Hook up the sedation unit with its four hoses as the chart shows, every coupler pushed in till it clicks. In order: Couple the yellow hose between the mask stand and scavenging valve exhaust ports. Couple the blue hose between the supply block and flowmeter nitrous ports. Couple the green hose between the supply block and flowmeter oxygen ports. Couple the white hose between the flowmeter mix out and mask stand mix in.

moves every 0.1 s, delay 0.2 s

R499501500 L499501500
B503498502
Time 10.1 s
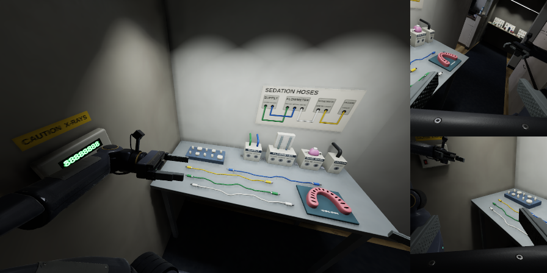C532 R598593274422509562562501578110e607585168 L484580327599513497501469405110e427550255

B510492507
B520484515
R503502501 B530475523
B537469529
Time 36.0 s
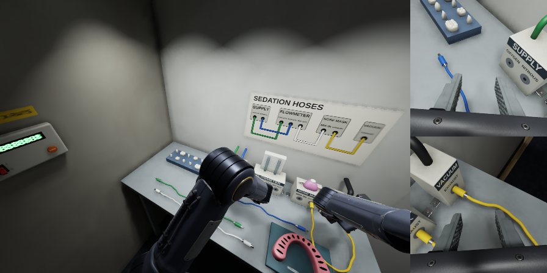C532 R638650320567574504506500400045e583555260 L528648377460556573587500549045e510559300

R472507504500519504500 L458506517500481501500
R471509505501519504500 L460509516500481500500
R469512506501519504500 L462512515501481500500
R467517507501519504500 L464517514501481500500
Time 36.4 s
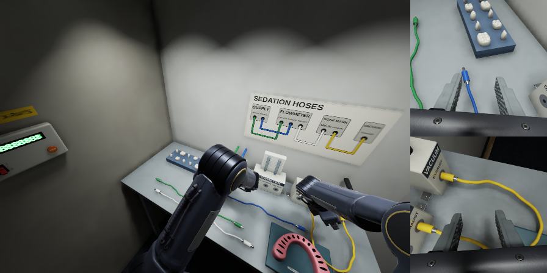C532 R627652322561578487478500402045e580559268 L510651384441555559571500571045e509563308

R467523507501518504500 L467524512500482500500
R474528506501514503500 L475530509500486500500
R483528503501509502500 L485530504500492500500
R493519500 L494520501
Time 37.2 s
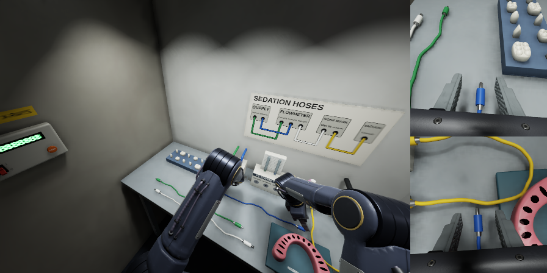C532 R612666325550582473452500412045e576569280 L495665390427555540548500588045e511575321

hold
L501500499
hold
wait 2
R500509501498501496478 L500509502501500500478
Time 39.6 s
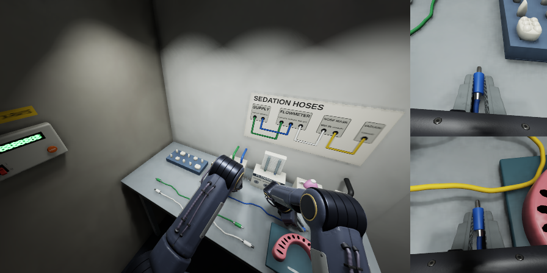C532 R613679326561572466451500413014e570582291 L496679392427554541549500587014e516586325

R483468469500499500500 L484468469501501499500e489461477
R479473462500498500500 L479472463500502500500e486461474
R484466472500494500500 L484465471500506500500e480459472
R489455484498490501500 L492454485500510500500
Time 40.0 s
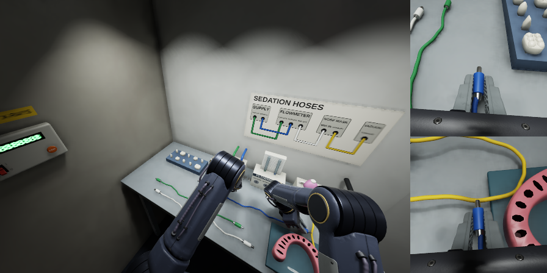C532 R607668316562572469453502412014e568568282 L490667381428554543551500586014e512572316

R495453500499486500500 L500452498500514500500
R498460510499483500500 L506459505500517501500
R499470516500481500500 L511470509500519501500
R498480518500481500500 L514479509500519500500
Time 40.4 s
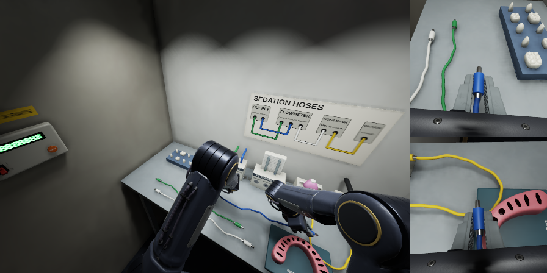C532 R604650315566572479470500405014e567556269 L489649379437555555566500575014e500556306

R497487519500481499500e497492489 L516486509501519500500
R495491520500480499500e497494491 L518490508501519500500
R493493521501480500500e499495491 L519493506500520500500
R492495521501480500500 L521494505500520500500
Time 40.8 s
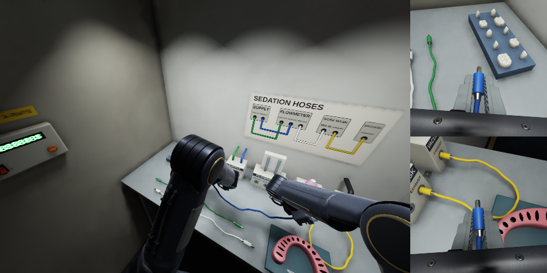C532 R603644322570572495494500400014e567552264 L495643382452554569582500557014e494551301

R490497522500480500500 L523496504500519499500
R489498523500480500500 L525498504500519499500
R488499523500481500500 L525499502500519500500
R486500524501481500500 L526500501500520500500
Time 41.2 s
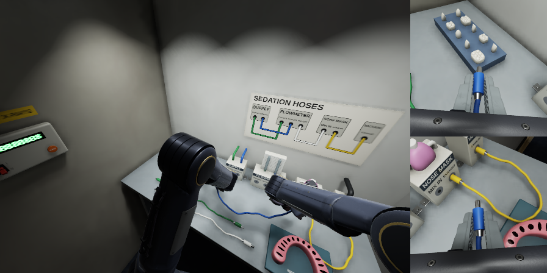C532 R600642331568572515522499402014e567551261 L504640385472554579594500533014e489548299

R485501524501481500500 L528501500500520500500
R485503525500480500500 L529503500500519499500
R484505526500480500500 L531505500500519499500
R484507526500481500500 L531508500500519500500
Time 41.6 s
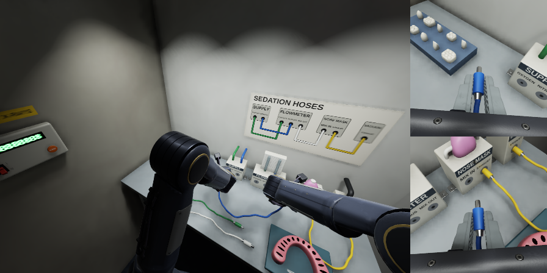C532 R594642341562571533548500412014e568551262 L515640386496554584600500505014e487548299

R483511528500480500500 L533511500500520500500
R483515529500480501500 L534515500500520500500
R484522530501481501500 L535523501500519499500
R485530531501481500500 L535532503500519499500
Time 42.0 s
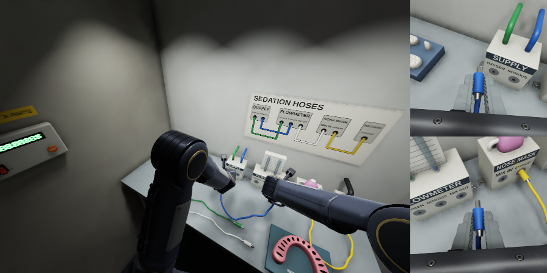C532 R588645353550572548570499429014e569554266 L528644386518555582598500478014e486550305

R489540529501484500500 L531541506500516500500e502530545
R494544525500489500500 L525545507500512500500e499535548
R498541517500494500500 L516541507500507499500e500534540
R501533510500497500500 L509533506e500529530
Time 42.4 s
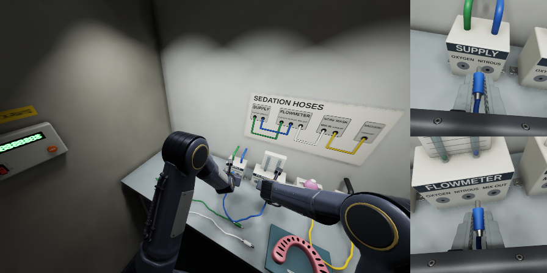C532 R582661366536572560586499449014e569563277 L543660388538555574589500454014e487561321

R501517503 L504518502e499516516
hold
R500501498 L500500499
hold
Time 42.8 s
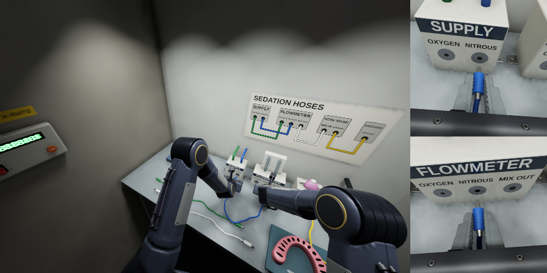C532 R582669369534572561587499451014e568569282 L546669390541554573588499452014e487569329

hold
hold
hold
hold
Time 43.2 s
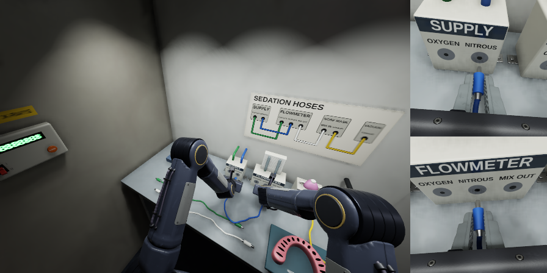C532 R582669369534572561587499451014e568569283 L546669390541555573588499452014e487569330

hold
R503500504501500501500 L502500504501501501500
R506500508501499501500 L505499509
R507500509 L506500510
R505500508 L505500508
R504500509501500500500 L505500508
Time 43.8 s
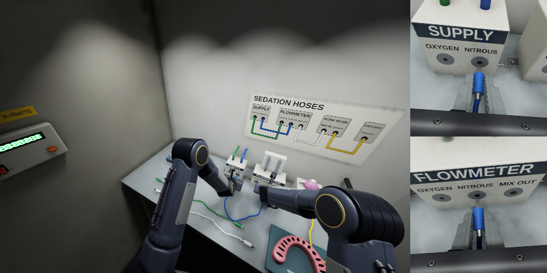C532 R584669372533572561588500452014e570570283 L547669393541554573587500451014e488570330

R506500509 L505499510
R507500511 L507500511
R508500512 L507500512
R507500511 L506500511
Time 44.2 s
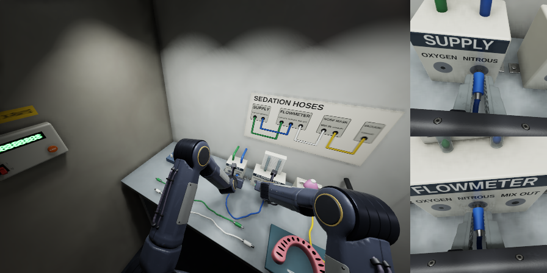C532 R586669376533572561588501452014e572572285 L549669397541555573587500451014e490571332

R505500507 L505500508
R502500502 L501500501
R499500497 L498500496
R499500496e493495498 L498499495
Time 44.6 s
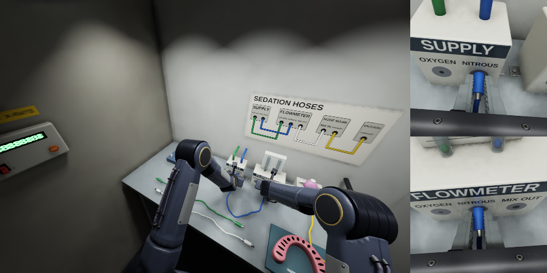C532 R587669377533572561588501452014e572573286 L550669398541555573587500451014e490572332

hold
L498499496
hold
R499500497500500500516 L498499496500500500516
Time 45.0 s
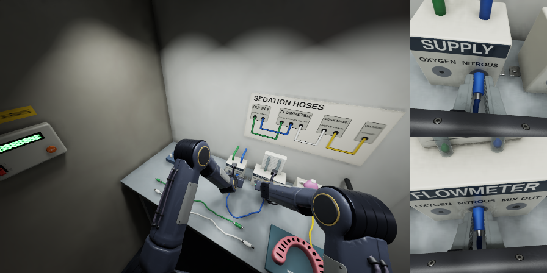C532 R586669376533571562588501452014e570572284 L549669397541554573587500451014e489572331

hold
hold
L499499497
hold
hold
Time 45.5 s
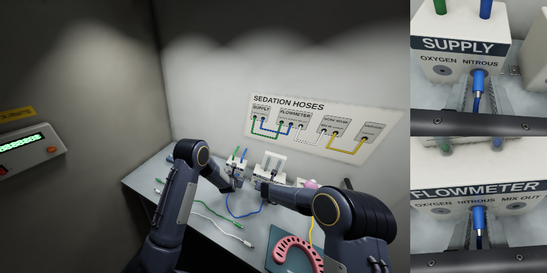C532 R586669376533571562588501452030e570571285 L549668396541554573587500451030e488571331

R500499498500501500515 L498499499500499500515
R497486491500502500500 L492486494500498500500
R494473482501504499500 L484472489500496500500e493474478
R493467474501509499500 L471465487500492500500
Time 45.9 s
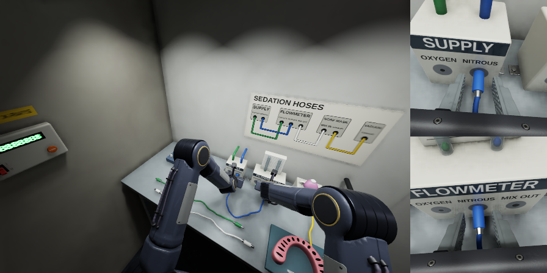C532 R586667374534572561587501451045e570570283 L548667396540555574588500452045e488569329

R495470470501513499500 L460468490500487501500
R498475469501517499500 L452475495500483501500
R500482470501519499500 L451482498499482500500
R501488472501519499500 L451488500499481500500
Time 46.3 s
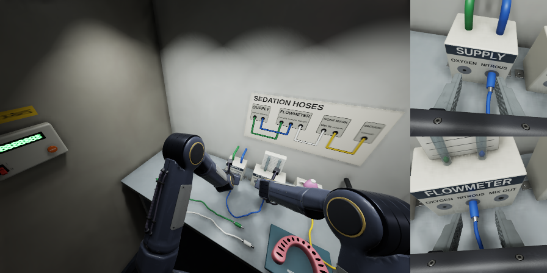C532 R584656365543570557580501440045e566560274 L535654392530555578593500464045e483557318

R501491472501519498500 L451490501499481500500
R502493473501519498500 L453493500500481501500e497491487
R502495474501519498500 L455495501500481501500
R502497475500519498500 L458497501499481501500
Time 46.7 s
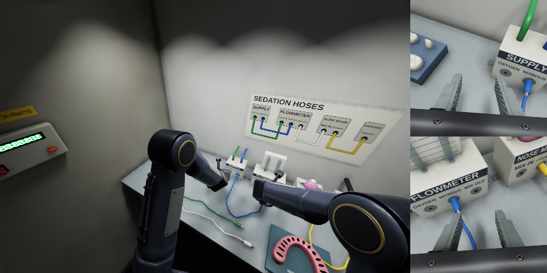C532 R584650354558568545561501421045e561557271 L515649393509556583599500490045e478552312

R501498476500519498500 L459498500499481500500
R500499479500518499500 L462499500500483500500
R500500482501515499500 L468500499500486500500
R500500489500509499500 L481501499500491500500
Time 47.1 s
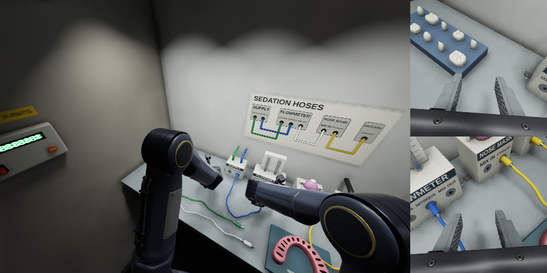C532 R585649344569566528538500407045e557557272 L498648393487557581599500516045e477551310

R500500495500504499500
hold
hold
B500501500
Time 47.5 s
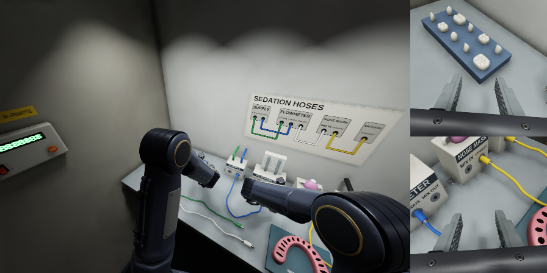C532 R585648341573565520527500404045e556557273 L491648393478557579596500527045e477551310

R500501499 B498509500
B495523500
B491538499
B489549499
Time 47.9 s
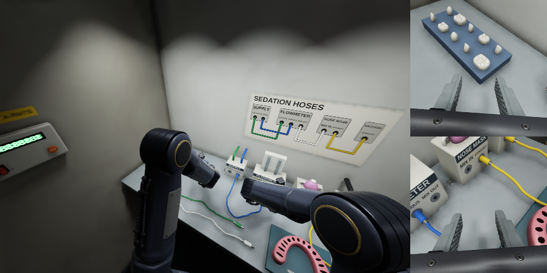C532 R584649341573566520527500404045e553557274 L491648393478556580596500527045e474551311

L497501500 B487555499
B488551500
B490544500
B493532500
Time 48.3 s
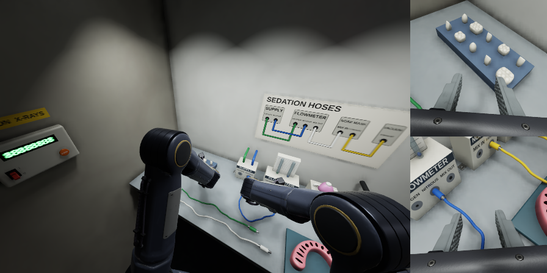C532 R585648340573565520527500404045e557557272 L492648393478557579596500527045e478551310

B497515500
hold
hold
hold
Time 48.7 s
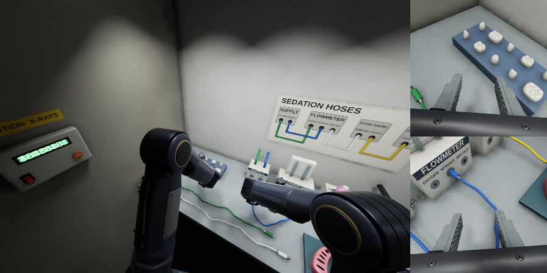C532 R585648340573565520527500404045e558557272 L492648393478557579596500526045e479551310

hold
hold
hold
hold
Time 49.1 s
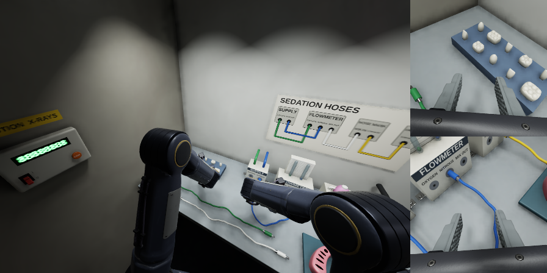C532 R585648341573565520527500404045e556557273 L491648393478557579596500526045e477551310

R499501493500505499500 L489501499500495500500
R498501486500511499500 L478501498500489500500
R496501482501516499500 L469501498500484500500
R496501481501518498500 L468502497499483500500
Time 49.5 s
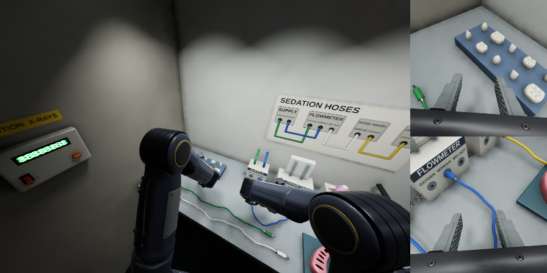C532 R584649338575565515520500402045e555558273 L487648393473557578594500533045e477551311

R494503481500518498500 L468503497499483500500
R493504481499518498500 L468504496500482500500
R492505481499518498500 L470505494500482500500
R491506482500518498500 L472506493499482499500
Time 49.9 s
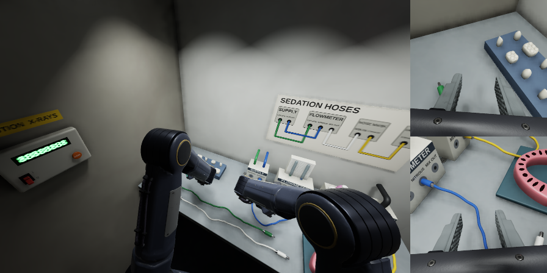C532 R582649331578563496495500400045e551561277 L474649392455558568583500555045e477552312

R488509482500519499500 L473509492499482499500
R487512483500518499500 L475512492500482500500
R486518485499518499500 L477518491500482500500
R485523486499517498500 L480523491500483500500
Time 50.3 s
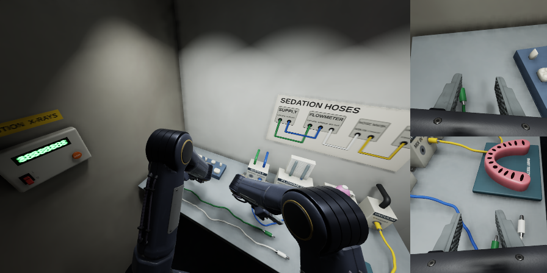C532 R577653324575561475469500405045e548566281 L462652390439559554566500575045e479555316

R488529489499514499500 L485529492500487500500
R493530493500508499500 L491529494500492500500
R497521496500504500500 L497520496
hold
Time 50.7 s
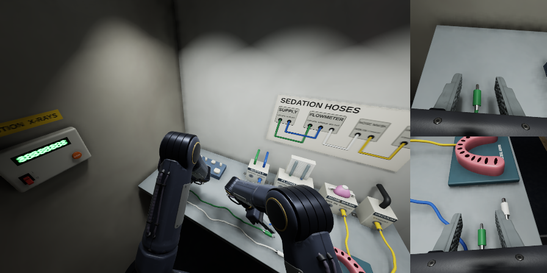C532 R572665320570559460451500413045e545575288 L456664387430559541550500586045e484562324

hold
hold
R501516501500500500478 L501515502500500500478
R501530502 L502530505
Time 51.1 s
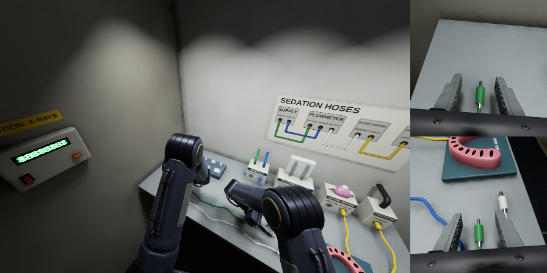C532 R572665320570559460450500413045e545576289 L456665387430559541550500586045e485563325

R501535502500501500500 L502535504
R500529500 L501528501
R500518498 L500516498
L500506498
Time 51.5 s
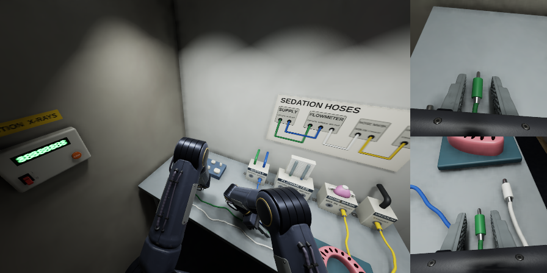C532 R572677320569559459449500414023e544584294 L456677388430559541550500587023e490572331

hold
R500500499500500500477 L500500499499500500477
hold
hold
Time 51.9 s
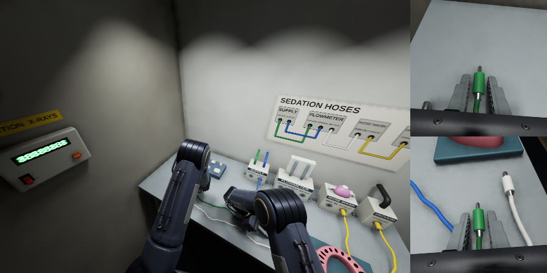C532 R572679320569559459449500414015e544585295 L456679388430559540550500586015e490574332

hold
R501501499
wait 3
R502483499500499500500 L502482499501501500500
R504464500500498500500 L504464500501502500500
R508449501501495501500 L508449500500505500500
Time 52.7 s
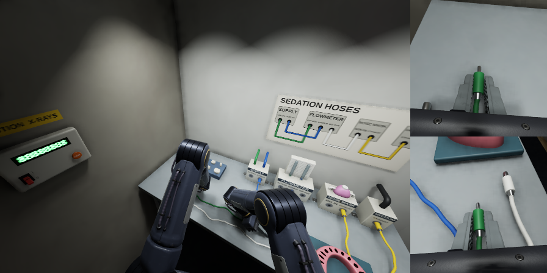C532 R572678321569559459449500414015e544584294 L456678388430559540550501586014e489572331

R513447502500491500500 L513447501500509500500
R520449506500486500500 L522449504500513500500
R524456508500483499500 L529456504500516500500
R526466511500481500500 L535465504500519500500
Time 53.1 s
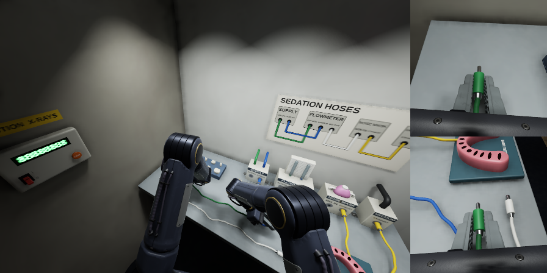C532 R577656322574560468460500408015e548569284 L462656390436559549560500580014e481558319

R524476511500480500500 L537475502501519500500
R522483512500480500500 L538483502501519500500
R520487513500480499500 L540488501501519500500
R518491515500480500500 L542491500500520500500
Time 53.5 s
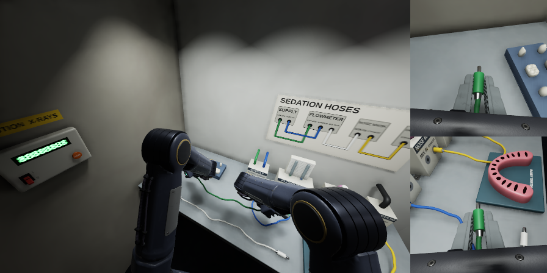C532 R586645327579560487484500401015e553559275 L475645391449559562577500563014e476551311

R515494515501480500500 L543494498500519500500
R514496516501480500500 L545496497500519500500
R513498517501480500500e509492488 L547498496500519500500e507498494
R511500518500481500500 L548500495500519500500
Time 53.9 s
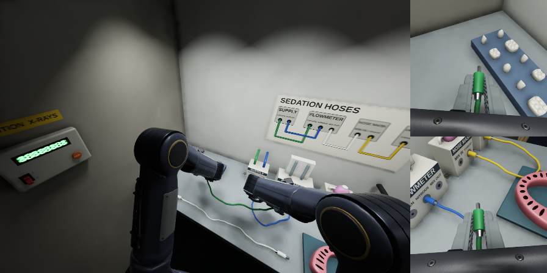C532 R593641333580559510513500401015e558555269 L492641391468559574592500540014e476549308

R508501518500480500500 L549501495500519499500
R508503519500480500500 L551503494500520499500
R507505520501480501500 L552504494500520499500
R505506521501480501500 L553506493501520500500
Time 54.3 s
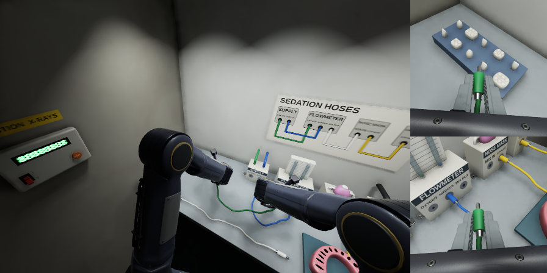C532 R597641341574559532540499408015e562553266 L512641390489559580599500513014e480550307

R505508521500480500500 L554508493501520500500
R504511522500480500500 L554512493500519500500
R504515524500480500500 L555516494500519499500
R504521525501481500500 L554521495500519499500
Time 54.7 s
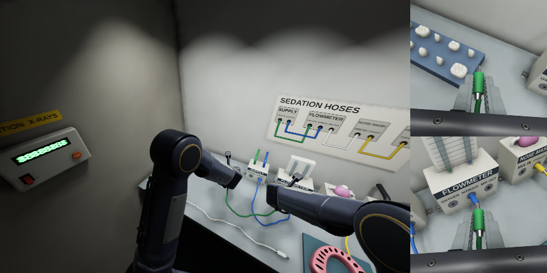C532 R600644351562560551564500423015e567554266 L534644388512559580599500485014e486552309

R504527524501482500500 L552527496500518499500
R504536523500484500500 L547535499500515500500
R505541521500487500500 L540541501500512500500
R505541517501492501500 L526541504500508499500
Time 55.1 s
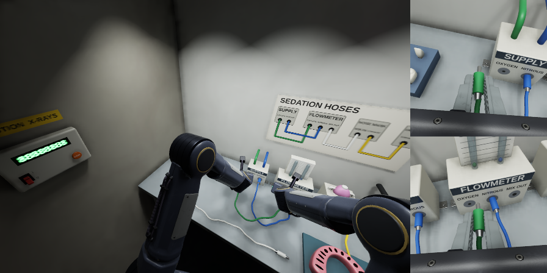C532 R602653361546560566582500443015e574561273 L556653386532559574592500460014e496561317

R504534511501496501500 L514534505500504499500
R501520505 L504520503
hold
hold
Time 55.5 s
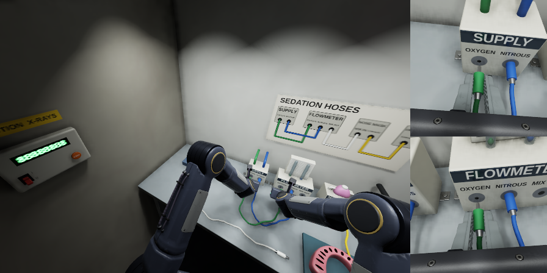C532 R603668367539560570588500452015e582571279 L566668388539559571587499452014e501572325

R500500499 L499500500500500500500
hold
R501501502 L500501502
R502500505 L501500506500501501500e504501498
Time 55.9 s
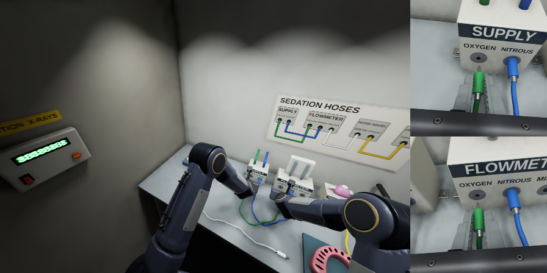C532 R603669368539560570588500452015e583571280 L566669388540559571587499451014e501572326

R503500507501500499500 L502500509e506502498
R504499508 L504500509
R505500508 L505501509
R506500510 L505501509
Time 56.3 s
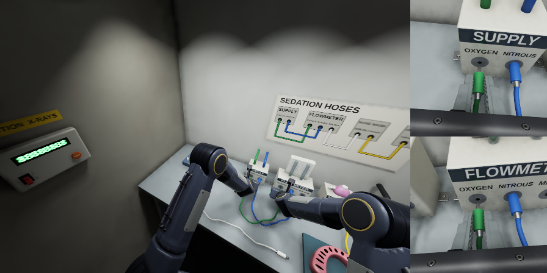C532 R605669370539559571588500452015e582573281 L567669391540559570587500451014e502573325

R506500511 L505500510
R507500513 L507500513
R507500512 L507501512
L506501511
